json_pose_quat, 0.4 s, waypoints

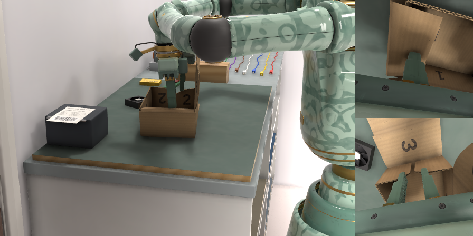R 509 -107 92, 1 0 -100, -100 1 -1, 28. L 501 83 98, -7 6 -100, 2 -100 -6, 0. Base. Camera 380 1358 478, 8 -95 -31, -100 -9 1
{"right": {"position": [0.509, -0.107, 0.092], "rotation": [0.004, -0.705, 0.709, -0.002], "gripper": 0.028}, "left": {"position": [0.501, 0.083, 0.098], "rotation": [0.028, -0.999, -0.009, 0.037], "gripper": 0.000}, "base": [0.000, 0.000, 0.000]}

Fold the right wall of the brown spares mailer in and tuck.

{"right": {"position": [0.510, -0.109, 0.079], "rotation": [0.000, -0.705, 0.710, -0.002], "gripper": 0.030}, "left": {"position": [0.502, 0.071, 0.062], "rotation": [0.090, -0.993, -0.011, 0.075]}}
